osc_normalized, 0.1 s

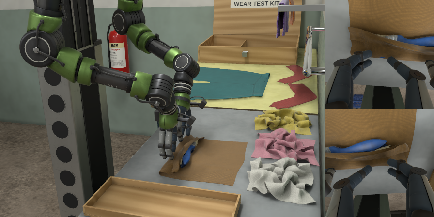R 257 -94 848, -1 0 -100, 0 -100 0, 34, tips 0 -26 145, 12 25 146, -12 25 147. L 258 47 847, 0 0 -100, -1 -100 0, 34, tips 0 26 146, 12 -25 147, -12 -25 147. Base. Camera 628 -1185 1405, -32 89 -34, 95 32 -5

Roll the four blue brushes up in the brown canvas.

[0.000, 0.000, 0.000, 0.000, 0.000, 0.000, 0.45, 0.000, 0.000, 0.000, 0.000, 0.000, 0.000, 0.000, 0.000, 0.000, 0.004, -0.003, -0.006, 0.000, 0.000, 0.000, 0.46, 0.000, 0.000, 0.000, 0.000, 0.000, 0.000, 0.000, 0.000, 0.000, 0.000, 0.000, 0.000]
